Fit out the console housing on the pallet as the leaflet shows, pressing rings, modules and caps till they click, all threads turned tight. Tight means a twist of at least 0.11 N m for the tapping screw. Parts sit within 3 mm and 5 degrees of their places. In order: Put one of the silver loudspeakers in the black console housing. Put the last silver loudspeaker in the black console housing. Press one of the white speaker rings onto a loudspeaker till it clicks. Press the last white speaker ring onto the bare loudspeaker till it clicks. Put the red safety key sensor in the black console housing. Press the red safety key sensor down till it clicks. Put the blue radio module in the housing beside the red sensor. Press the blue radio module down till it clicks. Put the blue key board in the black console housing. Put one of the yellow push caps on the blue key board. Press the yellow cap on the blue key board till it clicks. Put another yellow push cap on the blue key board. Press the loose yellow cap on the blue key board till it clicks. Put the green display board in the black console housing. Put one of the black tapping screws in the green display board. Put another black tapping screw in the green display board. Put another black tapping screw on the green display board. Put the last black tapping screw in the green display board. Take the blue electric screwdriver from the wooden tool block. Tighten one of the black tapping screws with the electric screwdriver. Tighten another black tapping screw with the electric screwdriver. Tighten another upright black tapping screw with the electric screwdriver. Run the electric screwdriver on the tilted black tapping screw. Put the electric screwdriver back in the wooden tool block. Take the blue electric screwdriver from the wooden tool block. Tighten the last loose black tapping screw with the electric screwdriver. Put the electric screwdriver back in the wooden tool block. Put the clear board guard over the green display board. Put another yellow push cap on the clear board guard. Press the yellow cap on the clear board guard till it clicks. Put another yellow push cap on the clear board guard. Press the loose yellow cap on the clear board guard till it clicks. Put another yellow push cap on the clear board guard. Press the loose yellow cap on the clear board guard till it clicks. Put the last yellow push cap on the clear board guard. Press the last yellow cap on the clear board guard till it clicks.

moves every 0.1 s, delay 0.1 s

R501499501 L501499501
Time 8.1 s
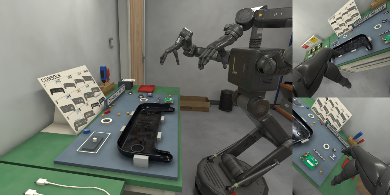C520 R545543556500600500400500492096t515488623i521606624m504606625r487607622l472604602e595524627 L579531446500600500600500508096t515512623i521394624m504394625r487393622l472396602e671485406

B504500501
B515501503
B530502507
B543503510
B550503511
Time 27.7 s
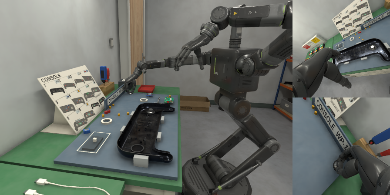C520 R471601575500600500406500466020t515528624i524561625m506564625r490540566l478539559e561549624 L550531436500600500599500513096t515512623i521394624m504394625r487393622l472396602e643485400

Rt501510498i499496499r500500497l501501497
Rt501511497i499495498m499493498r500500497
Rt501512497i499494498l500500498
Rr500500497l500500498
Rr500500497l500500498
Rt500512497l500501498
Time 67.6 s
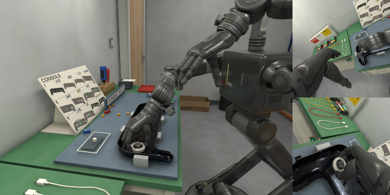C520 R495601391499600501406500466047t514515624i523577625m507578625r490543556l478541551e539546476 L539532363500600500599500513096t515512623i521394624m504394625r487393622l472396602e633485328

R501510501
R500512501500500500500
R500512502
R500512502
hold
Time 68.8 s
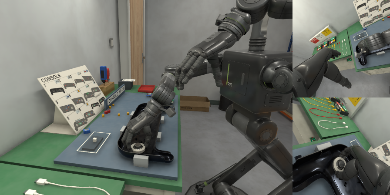C520 R496601390499600500406499465047t514515624i523577625m507578625r490543556l478541551e539547476 L540531363500600500599500513096t515512623i521394624m504394625r487393622l472396602e633485328

R500498502t503525495i499488498m499488497
R500498502t501509499i500496499m500496499
R500498502t500499500i500501500m500501500
Rt500499500i500501500m500501500
Rt500499500i500502500m500502500
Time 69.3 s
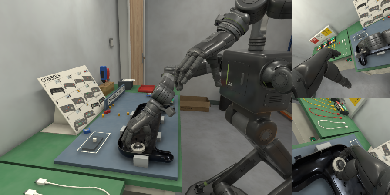C520 R495601390499600501406499466051t514513624i524578625m507579625r490543556l478541551e540547476 L539531363500600500599500513096t515512623i521394624m504394625r487393622l472396602e633485328

Rt500499500i500502500m500502500
Rt500495500i500505500m500505500r500499501l500499501
Rt500492500i500507500m500507500r500499502l501498503
Rt501494500i500506500m500505500r500498506l501498505
Rt501498500r500499504
R501497501
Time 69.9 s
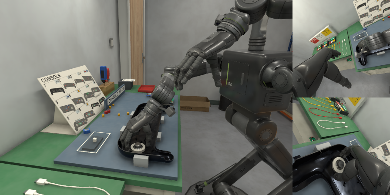C520 R495601391499600501406499466066t514506624i524586625m507587625r490541560l479539555e540547476 L539531363500600500599500513096t515512623i521394624m504394625r487393622l472396602e633485328

R501491501r500500502l500500502
R501482501t500501500m499500500
R501471501r500500502
R501465501r500500502l501500502
R501468501r500500502
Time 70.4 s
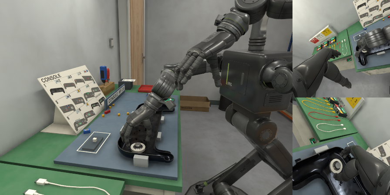C520 R495593391499600500406499466065t515507624i524587625m506587625r490541563l478539557e539544477 L539532363500600500599500513096t515512623i521394624m504394625r487393622l472396602e633485328

R501477501r500500502
R501487501r500500502l500500501
hold
Rr500499501
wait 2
B501503500
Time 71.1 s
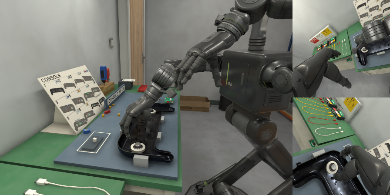C520 R495585390499600501406499466065t515507624i524587625m506587625r490540566l478539559e538538477 L539532363500600500599500513096t515512623i521394624m504394625r487393622l472396602e633485328

B504513500
B508526499
B512537499
B515545499
B516547499
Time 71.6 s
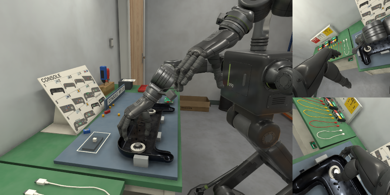C520 R494585382499600500406499466065t515507624i524587625m506587625r490540566l478539559e537538466 L538531354500600500599500513096t515512623i521394624m504394625r487393622l472396602e631485318

B515544499
B511535499
B508524499
B503510499
hold
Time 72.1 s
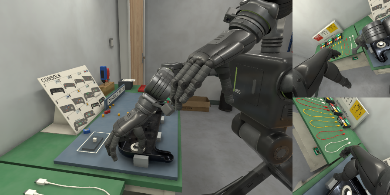C520 R489586358499600501406500466065t515507624i524587625m506587625r490540566l478539559e532538446 L532532330500600501599500513096t515512623i521394624m504394625r487393622l472396602e626484297

hold
hold
hold
hold
hold
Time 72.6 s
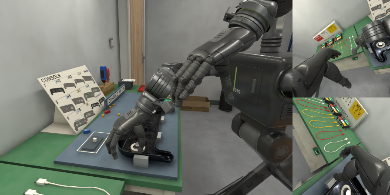C520 R489585359499600501406499466065t515507624i524587625m506587625r490540566l478539559e533538445 L533532332500600500599500513096t515512623i521394624m504394625r487393622l472396602e626485296

hold
hold
hold
hold
R497500511501502500500t500503500i500498500m500498500
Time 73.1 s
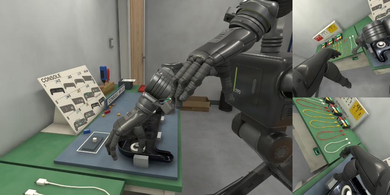C520 R489585359499600500406499466065t515507624i524587625m506587625r490540566l478539559e533538445 L533531332500600500599500513096t515512623i521394624m504394625r487393622l472396602e626485296

R492501524502505500500t500508500i500492500m500492500
R485501540503509500500t500512500i500488500m500488500
R481501549503512499500t500512500i500488500m500488500
R479501554504513499500t500510500i500488500m500488500
R479501555505513499500t500508500i500495500m500495500
